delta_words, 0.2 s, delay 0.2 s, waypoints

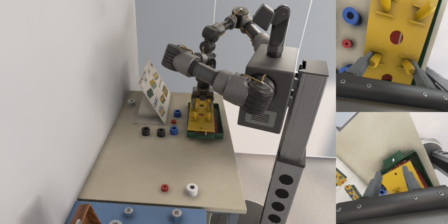R 236 647 1559, 0 100 0, 91 0 -42, 48. L 193 714 1321, 2 98 21, 99 0 -12, 90. Base. Camera 838, 0 49 87, 100 0 0

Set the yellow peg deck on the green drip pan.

R right 0 L right 24 down 23 away 34 ccw 2 close 10 B500500500
